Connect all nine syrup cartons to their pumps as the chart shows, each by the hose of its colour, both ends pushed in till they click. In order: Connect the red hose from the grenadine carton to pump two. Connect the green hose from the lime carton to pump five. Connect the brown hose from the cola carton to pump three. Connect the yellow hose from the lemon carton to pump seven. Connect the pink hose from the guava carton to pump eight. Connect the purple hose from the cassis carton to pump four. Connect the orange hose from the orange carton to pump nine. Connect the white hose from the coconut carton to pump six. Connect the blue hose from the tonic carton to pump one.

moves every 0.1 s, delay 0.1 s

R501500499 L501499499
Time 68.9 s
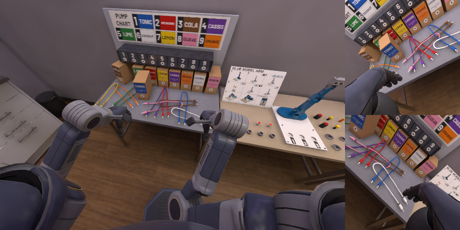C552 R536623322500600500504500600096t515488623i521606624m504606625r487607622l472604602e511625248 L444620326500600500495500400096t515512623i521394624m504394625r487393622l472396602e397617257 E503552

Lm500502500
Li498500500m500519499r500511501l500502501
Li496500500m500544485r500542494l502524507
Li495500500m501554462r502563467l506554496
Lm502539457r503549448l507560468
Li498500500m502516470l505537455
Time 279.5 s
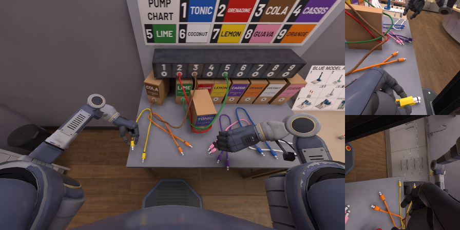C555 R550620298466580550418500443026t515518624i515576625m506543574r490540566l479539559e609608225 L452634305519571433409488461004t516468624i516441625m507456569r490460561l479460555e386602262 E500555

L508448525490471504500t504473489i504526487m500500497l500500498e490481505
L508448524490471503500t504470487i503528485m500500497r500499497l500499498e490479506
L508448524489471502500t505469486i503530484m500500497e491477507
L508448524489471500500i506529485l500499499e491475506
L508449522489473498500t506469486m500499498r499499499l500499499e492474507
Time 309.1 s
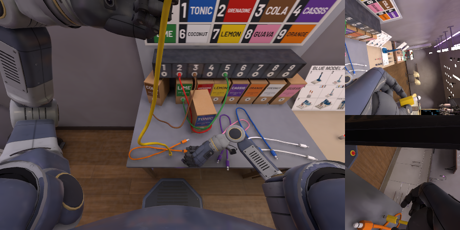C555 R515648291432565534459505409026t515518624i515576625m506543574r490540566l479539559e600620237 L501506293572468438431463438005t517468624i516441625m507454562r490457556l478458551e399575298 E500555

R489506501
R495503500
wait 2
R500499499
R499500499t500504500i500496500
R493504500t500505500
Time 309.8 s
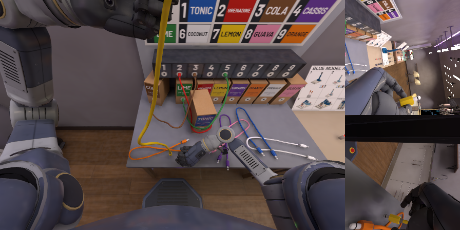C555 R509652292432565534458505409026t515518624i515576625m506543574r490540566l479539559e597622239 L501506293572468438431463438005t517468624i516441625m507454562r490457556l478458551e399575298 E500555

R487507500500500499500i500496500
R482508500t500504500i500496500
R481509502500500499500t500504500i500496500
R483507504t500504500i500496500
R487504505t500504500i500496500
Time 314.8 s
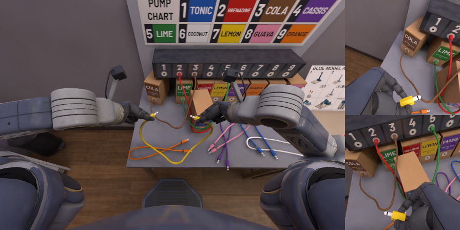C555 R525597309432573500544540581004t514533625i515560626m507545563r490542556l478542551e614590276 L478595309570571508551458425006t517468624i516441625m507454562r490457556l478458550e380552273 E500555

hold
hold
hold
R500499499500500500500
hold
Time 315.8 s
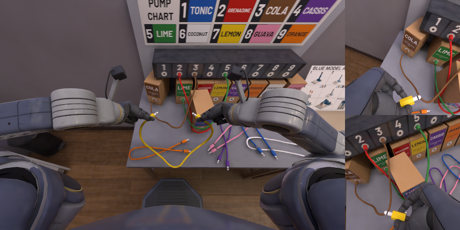C555 R526596309430571508551542575004t515534625i515560626m507545563r490542556l478542551e615585277 L478595309570571508551458425006t517468624i516441625m507454562r490457556l478458550e380552273 E500555

L500500499e504524509
Le503515506
hold
hold
hold
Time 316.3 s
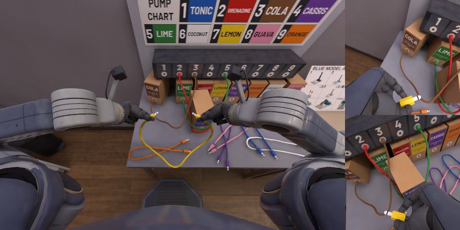C555 R526596309430571508551542575004t515534625i515560626m507545563r490542556l478542551e615586277 L478596309570571508552458425006t517468624i516441625m507454562r490457556l478458550e381561276 E500555

hold
L500499499499500500500
B500497500
B500490500
B500481500
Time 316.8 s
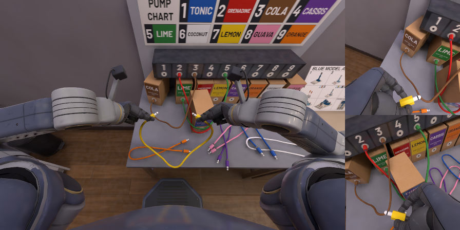C555 R526596309430571508552542575004t515534625i515560626m507545563r490542556l478542551e615586277 L478596309570571508551457426006t517468624i516441625m507454562r490457556l478458550e381561276 E500555

B500472500
B500463500
B500455499
B500448499
B500443500
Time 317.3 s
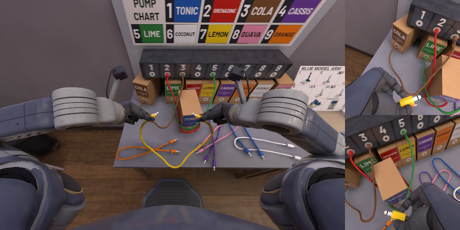C555 R527596309430571508552542575004t515534625i515560626m507545563r490542556l478542551e613586276 L478596309570571508551457426006t517468624i516441625m507454562r490457556l478458550e379561277 E500555

B501439500
B501436499
B500434499
B500434500
B500435500
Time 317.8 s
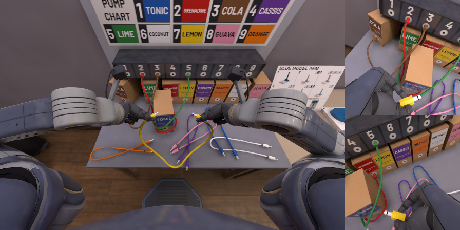C555 R526596309430571508551542575004t515534625i515560626m507545563r490542556l478542551e611585276 L478596309570571507552457426006t517468624i516441625m507454562r490457556l478458550e377561276 E500555

B500438499
B500442499
B500448500
B500454500
B501462500
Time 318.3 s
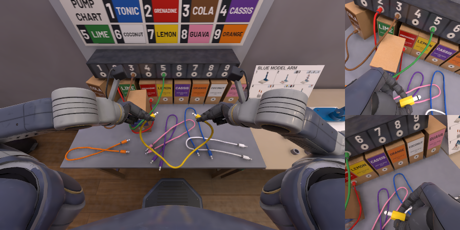C555 R526596309430571508551542575004t515534625i515560626m507545563r490542556l478542551e612586277 L478596309570571508552458426006t517468624i516441625m507454562r490457556l478458550e377561276 E500555

B501470500
B500479500
B499488500
hold
hold
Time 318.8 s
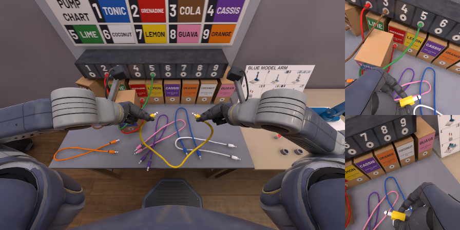C555 R526596309430571508551542575004t515534625i515560626m507545563r490542556l478542551e614585277 L477596309570571508552458426006t517468624i516441625m507454562r490457556l478458550e379561276 E500555

hold
hold
hold
hold
hold
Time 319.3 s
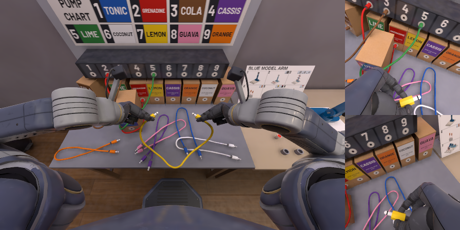C555 R526596309430571508551542575004t515534625i515560626m507545563r490542556l478542551e615586277 L478596309570571508552457426006t517468624i516441625m507454562r490457556l478458550e381561276 E500555

hold
hold
R499501506499503501500 L502505503501498501500
R498502515497507501500 L505513509502495502500
R495504527494512503500 L508524517503490503500
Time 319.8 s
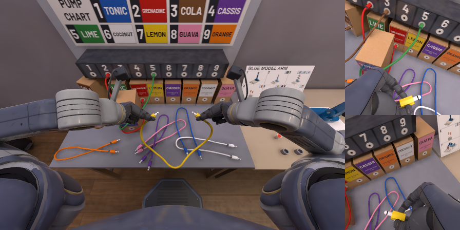C555 R526596313430571510555544571004t515534625i515560626m507545563r490542556l478542551e614585279 L479598312568572511555459427006t517468624i516441625m507454562r490457556l478458550e383561280 E500555

R494506537492517504500 L510532523504487503500t501484495i502515494m500501501l500500501
R493508542491520505500e484496525 L511536526505485504500t502481494i503518493e535519543
R492508544491521506500e483497524 L512538527505484505500t502478492i504521491e541540539
R492507544492521507500e481500522 L513538527505484506500t502475491i504525489e543556529
R493506543492521508500e480502520 L512539527504483507500t503473489i502528486e542551521
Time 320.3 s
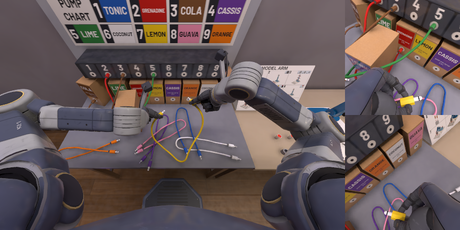C555 R522600333429567522568559543004t515534625i515560626m507545563r490542556l478542551e606584289 L484616325559575531573468440004t516467624i523441625m507455563r490457556l478458551e396570296 E500555

R492507543493521508500e481504518 L506537529502482507500t506470487i499531483
R492507543494521508500e479503518 L500533533500482507500t508470487i503530484
R492507543495521509500e479503516 L494530537498481507500t507469486i506529485
R492507543496521509500e478503515 L490528538496480508500
R493507540497517508500e480501513 L488526538495480508500
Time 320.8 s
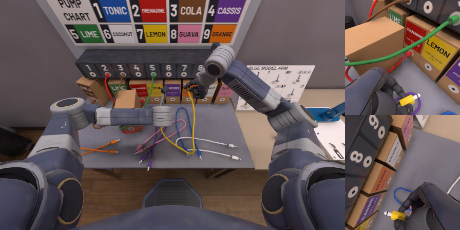C555 R518604359431559542567573507004t515534625i515560626m507545563r490542556l478542551e595585299 L484635344534581547593479468004t520467624i516442625m507455563r490457556l478458551e415586305 E500555

R495505536498512506500t502520493 L487525538495480507500t500470487
R498503529499507503500 L486523536496483506500
R499502522 L486520533497488504500
R500500512 L487516528498493502500
R500499504 L488511523500497501500e507498503
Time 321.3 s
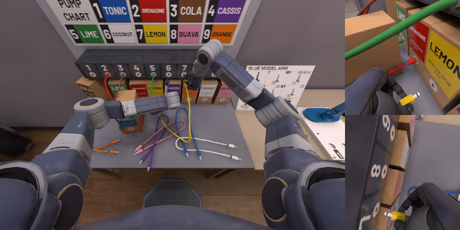C555 R516607376434556550562578494004t514534624i515560626m507545563r490542556l478542551e586585305 L476649364510588547599489499004t520467624i516442625m507455563r490457556l478458551e429590308 E500555

R500499501 L490507516
L493503510
Lt498473489i505527487
L499500500t497481493i504520491m500499499l500500499
Lt496488496i503514495
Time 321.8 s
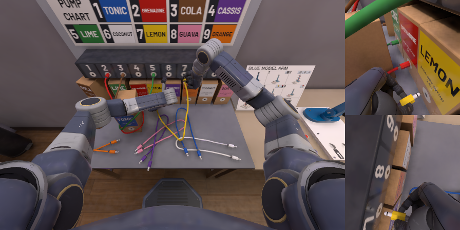C555 R516607377434556551562578494004t514534624i515560626m507545563r490542556l478542551e585585305 L472652371509588547599489500004t519467624i516441625m507455563r490457556l478458551e430590309 E500555

Li501514495
Lt500487496l501500500
Lm500500501
R499499498
L499499500
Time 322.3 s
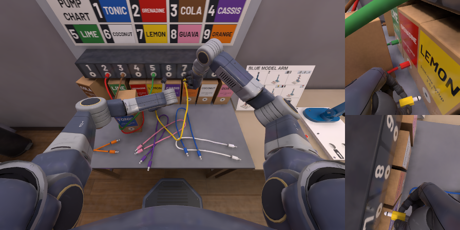C555 R516607377434556551562578494004t514534624i515560626m507545563r490542556l478542551e585585305 L472652371509588547599489500006t516468624i516441625m507454562r490457556l478458550e430590309 E500555

hold
hold
L500499499
hold
Lt503486496l500500501
R500499500500502500500 L500499501500499500500
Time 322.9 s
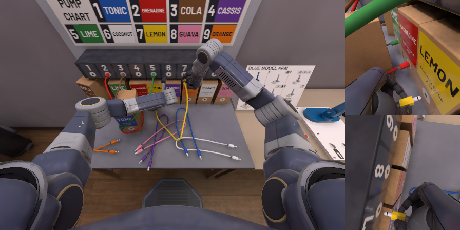C555 R516607377434556551562578494004t514534624i515560626m507545563r490542556l478542551e585585305 L472652371509588547599489500006t516468624i516441625m507454563r490457556l478458550e430590309 E500555

R500499503501504500500 L501499504500496500500
R500499504501505500500 L502499506501496501500
R500499502 L501499507501497501500
R500499501500502500500 L500499506
R500499502 L500499503
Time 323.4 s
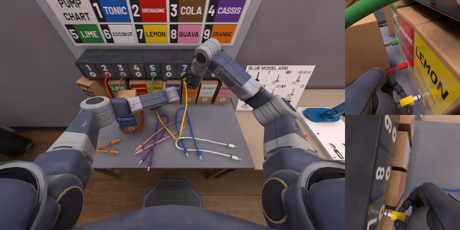C555 R516607378437556555562578491004t514534624i515560626m507545563r490542556l478542551e584585306 L472652374506587548599490505006t517468624i516441625m507454563r490457556l478458551e434590310 E500555

R500499504 L500499502
R500499505
R500499503e499496502
Re500497501 Lt502484495i502515494
Lt502481493i503519492
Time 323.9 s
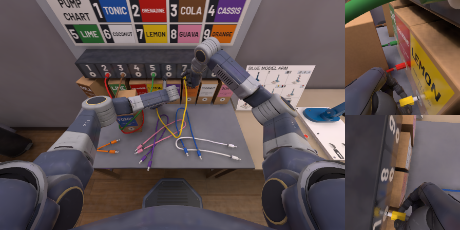C555 R516607381438556555562578491004t514534624i515560626m507545563r490542556l478542551e583583307 L472652376506587548599490505006t517468624i516441625m507454563r490457556l478458551e435589310 E500555

R499500499 Lt503478492i504522491
Lt502485496i502514495
Lt502486496i502513495
hold
hold
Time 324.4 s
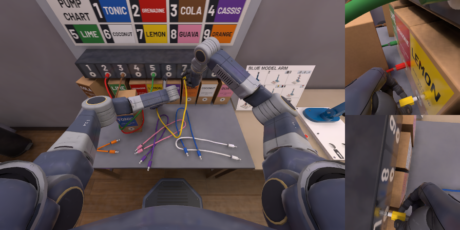C555 R516607381438556555562578491004t514534624i515560626m507545563r490542556l478542551e583583307 L472652376506587548599490505006t516468624i516441625m507454563r490457556l478458551e435589310 E500555

R500499502 L499500501501501500500
R500498505498501500500t505528489i505473488 L499500504502501500500t502486496
R499497507497502500500t506532486i506469485 L500500507502499500500t503485495i503515494
R498498509497502500500t507532485i506468484 L501500509501496500500t503482494i503518493
R499498511497503500500i506468484 L502500511500494500500t505479492i504521491
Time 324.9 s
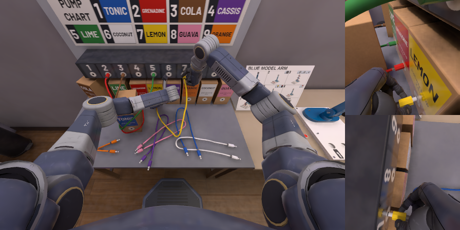C555 R516606383439557554561578487003t513535624i516561626m507545563r490542556l478542551e582582309 L473652378506586550599490506005t516468624i516441625m507454563r490457556l478458551e435590311 E500555

R499498511497503499500 L502499511500494500500t505476491i505524490
R499497512497503500500 L502499512500494500500t506474490i505527487
R498497514497503500500t509529487 L502500514500493500500t508472488i506530485
R498498515498503500500 L502500515501494500500i506531484
R498498515499503500500t509529487 L502500515501496500500t507473488i506531485
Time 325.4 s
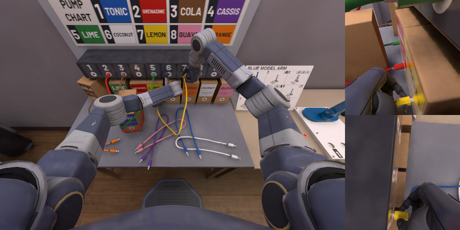C555 R516606387442562552561576478001t509538623i515563626m507545563r490542556l478542551e576579314 L473652383499587549598491519003t511465623i516439625m507454563r490457556l478458551e444589314 E500555

L502500511500498500500
L502500509501499500500
hold
hold
hold
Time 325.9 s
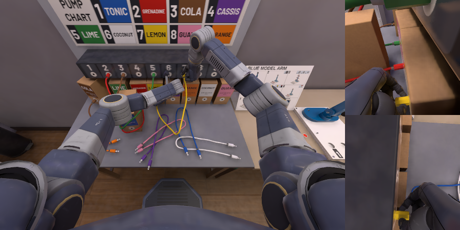C555 R516606388443563552561575475000t507539622i515564626m507545563r490542556l478542551e574578314 L473652384496587548597492523001t508463621i515438626m507454563r490457556l478458551e449589314 E500555

R499499507t508520492i505472489 L500501507501503499500t508482493i505525489
R500499506503499500500t503507498i502490498 L500501505501504499500t503494498i502509497
R501499503504498500500t500499500i500501500 L499500502502505500500t500501500i500499500
R502499499504498501500t501498500i500502500 L499498498502506500500t500502500i500498500e486497501
R506496494503498500500t501497500i499502499 L498494494t501503500i500498500
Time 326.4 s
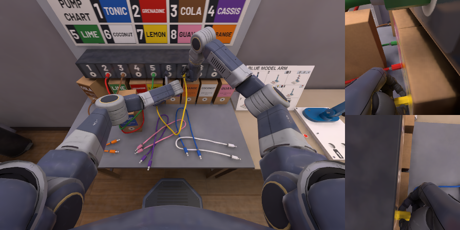C555 R516606388442561553561576479003t506538622i515566627m507545563r490542556l478542551e576578312 L473652382499587550598491517004t507465622i515436626m507454563r490457556l478458551e446589312 E500555

R510492488502499500500t502497500i500504499e515498495 L498488489500503500500t501504500i500497500
R515487481t505486501i500509499m500499505r500500503l500500503e518499493 L501483482t504514502i500490500m500502504r500502504l501502502
R518484475501499500500t506483502i500509500m500499506r500499504l500499503e520500491 L505481475t505514502m500503505r500501503l501503504
R519484468500496499500t505487502i500505500m499500506r500498507l501498506 L509480467501502499500t505511502m500502507r500502506l500501504
R519485462501491497500t503494501m499500506r500499504l500499503 L512480461502506498500m499500506r500501504l500501503
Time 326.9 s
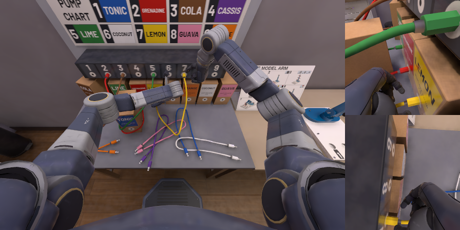C555 R523600378441560554562577483022t512522624i515575626m507544568r490542559l478541554e585579308 L475644373502586550599490513022t512479623i515426626m507457567r490458559l478461554e438587312 E500555

R516488457503481493500t502498500m500500505r500500503l500500503 L513480458503513497500t502502501m499499506r500500504e476498496
R512492455505472491500r500500502l500500502 L512480457504519495500r500500502l501500502e471496494
R509494454506467490500m500500502r500500502 L511479456504523494500t501500500r500500502l501500502e468495492
R507496453508465489500r500500502 L511479457504525493500r500500502e468495490
R506497453509465490500t501500500l501500501 L509478459503526493500r500500502l500500502e467494488
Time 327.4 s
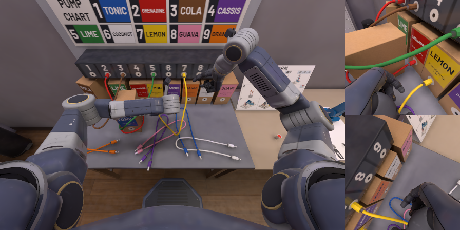C555 R531595351430566527572565526026t514519624i515576626m506544574r490541565l478540558e603581294 L483631348529581551595481476026t514482624i515425626m506456574r490459564l479461558e420585308 E500555

R505498454510466492500r500499501 L506478461503526494500r500501501e465491486
R503502456511467493500 L499475464502527495500r500501501e459485481
R500506456511467495500l500499501 L491472466500528497500l500500501e452480473
R497508454512467496500 L484470469499528499500e446476463
R496509454512467498500 L481469470500528499500e445473451
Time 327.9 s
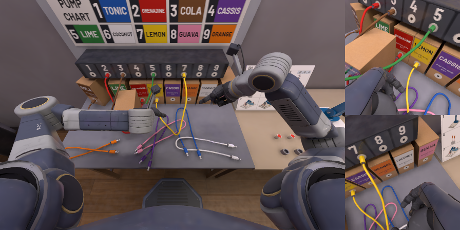C555 R533597328431572500549548573026t515518624i515576626m506544574r490540566l479539560e612587279 L483619330555577533573476436026t515482624i515425626m506456574r490460566l478461559e402579299 E500555

R497508461511472499500 L480469470500528499500e448474439
R498506470509478500500 L480470471499529500500e453473429
R497505481505486500500 L479473475499530502500
R494504491502492500500 L479477479500530503500
R484508493502493499500 L477485485501531506500e487481443
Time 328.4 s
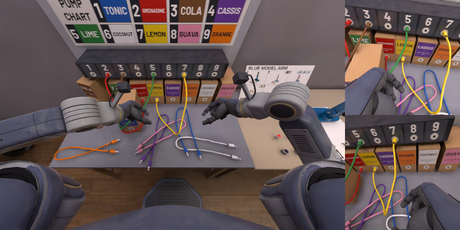C555 R531601312435574484515534593026t515518624i515576626m506544574r490540566l478539560e615600261 L473603314562578500530476407026t515482624i515425626m506456574r490460566l478461560e376564266 E500555

R474512491503491499500 L476492491503532509500
R465516487504488500500e490508513 L474495493504533510500
R459520484505485500500 L473497492505534510500
R456521483506484500500 L473498491507535510500
R454520483506484500500 L474499490509535510500
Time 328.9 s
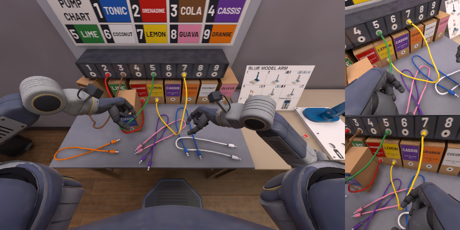C555 R514609305440576475494527596026t515518624i515576626m506544574r490540566l478539560e610604267 L458600308538589474474483405026t515482624i515425626m506456574r490460566l478461560e372562245 E500555

R455521485506484500500e480509523 L475499490510534509500e501514493
R457522488506484501500e480508521 L475499490510534508500e501512494
R458524493505485501500e478509519 L475500490511535506500e501514494
R459526499505485502500e477509518 L475500489512535505500
R458528503505484502500e477507518 L475503490512535504500
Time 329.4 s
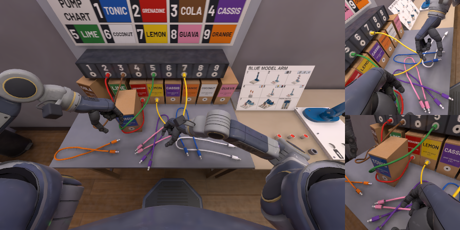C555 R490622299449579466465517592026t515518624i515576626m506544574r490540566l478539560e598610279 L443601302508597478423492437026t515482624i515425626m506456574r490460566l478461560e373571241 E500555

R458529505506484502500e475505519 L475507491512535502500
R458529506506485503500e474503519 L475510492512535501500e504517495
R460529507505485504500 L476512493512535500500e503513496
R466531509504485504500 L476513493512536499500e503512497
R474534512504486504500 L475514493512536497500e504512499
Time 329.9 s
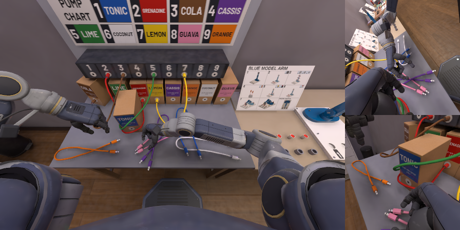C555 R467638301457580458437507578026t515518624i515576626m506544574r490540566l478539560e584612289 L428606299498600500400498497026t515482624i515425626m506456574r490460566l478461560e375580237 E500555

R483531513504488503500 L476514494511535496500e500500497
R491525513503491503500 L477513494510534496500e496484496
R497515509502496502500 L481509495508527497500e495478498
R501505504501499501500 L488506496506518497500e496481498
L495503497503509499500e498489501
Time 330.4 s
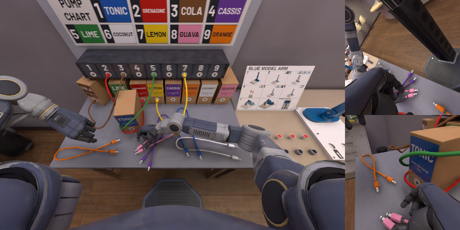C555 R460652306461580455425500566026t515518624i515576626m506544574r490540566l478539560e577610295 L417613297511598516415501552026t515482624i515425626m506456574r490460566l478461560e375578234 E500555

L499500499501503500500e499496502
hold
hold
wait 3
R502500499 L502499499
hold
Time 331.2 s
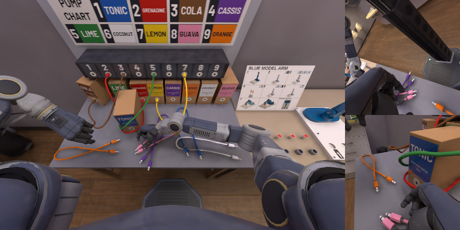C555 R461651307461580455425500566026t515518624i515576626m506544574r490540566l478539560e577610295 L416613297512598517418500557026t515482624i515425626m506456574r490460566l478461560e374575234 E500555

hold
hold
R499503503501501499500t500505500i500494500
R498507506502502499500
R498510509502503499500i500494500
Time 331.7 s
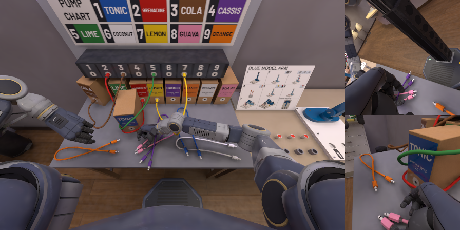C555 R460653308461581456425500566022t515521624i515573626m506544574r490540566l478539560e577610295 L416613297512598517418500557026t515482624i515425626m506456574r490460566l478461560e374575234 E500555

R498511509502503499500t500501500i500498500
R498512507501502499500t500508499i501490498m500500499r500500499l501500499
R499512504501501499500t500502500i500499500m500500501r500500501l501500500
R500512502t500508498i501491498m500500499r500500499l500500499
R501512499t500498501i500504501m500500501r500500501l500501500
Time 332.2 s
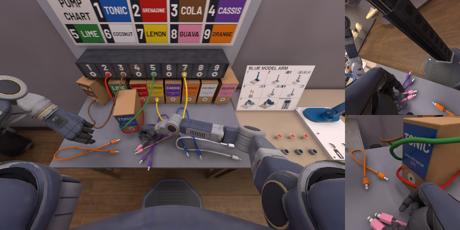C555 R459659312461583459428500569012t515527624i516566625m506544574r490540566l479539559e574612295 L416613297512598517418500557026t515482624i515425626m506456574r490460566l478461560e374575234 E500555

R499508496
R496504494t500496501i499505501l500500501
R494501492
R493500491
R494500491e495500501
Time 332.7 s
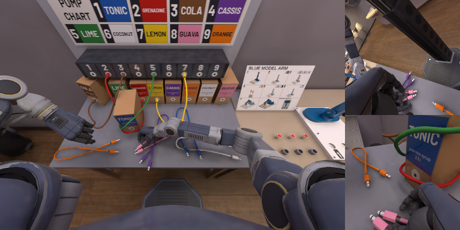C555 R457663310461583460428500569015t516526624i515568626m506544575r490540566l478539560e572614293 L416613297512598517418500557026t515482624i515425626m506456574r490460566l478461560e374575234 E500555

R495500493
Rt499499500
R500500498
hold
hold
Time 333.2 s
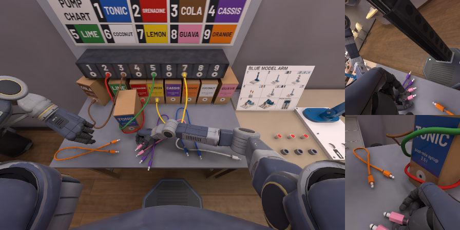C555 R455663308461583460428500569015t515525624i515568626m506544575r490540566l478539560e571614294 L416613297512598517418500557026t515482624i515425626m506456574r490460566l478461560e374575234 E500555

R501500498500502500500t499505500i500495500
R502500497501503499500
R502500496t500505500i500494500
R502501497500501500500t499505500i500494500
R501501498500501500500t500504500i501494500
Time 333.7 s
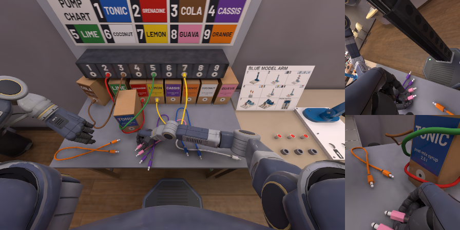C555 R455663307461584461430500571008t515530624i515562626m506544575r490540566l478539560e571616292 L416613297512598517418500557026t515482624i515425626m506456574r490460566l478461560e374575234 E500555

Rt499502500i500497500
R501501498t501512496i502487495m500500498r500501498l501500499
R501499498t502524491i504476489m500500497r500500497l501500497
R501490498t503533485i506468483m500500497r500500497
R501479499500501500500t503529487i504472486m500500497r500500497l501500497
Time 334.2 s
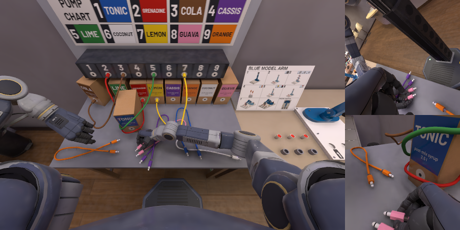C555 R455662307461584461430501572004t515532624i519559625m506544572r490540564l479539558e571616291 L416613297512598517418500557026t515482624i515425626m506456574r490460566l478461560e374575234 E500555

R506467501497505500500t504521492i500480491m500500497r500500497l501500497
R511457502493509501500t506514496i501486495m500500497r500500497e509494502
R515451502491513501500t506516495m500500497r500500497l500500498e511493502
R518449502489516501500t505520493i503482493m500500497r500501497l500500498e510494502
R519448503488516502500t504524491i504479491m500500497l500500498e509494502
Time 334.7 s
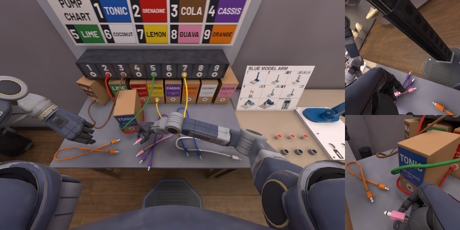C555 R460641308454579460443508582004t515532624i516559625m506544568r490540560l479539554e575614292 L416613297512598517418500557026t515482624i515425626m506456574r490460566l478461560e374575234 E500555

R518448503488515503500t504526490i505475489m500500497r500501498l500501498e507493504
R518448502488515503500t505529487i504472486m500500497r500501498e505491506
R518448501488515504500t506531486i502469484m500501498l500501499e504489508
R519447502489515505500t507531486m500501498r499501499l500501499e504487510
R519447502489515506500i506470484r499501499e503486511
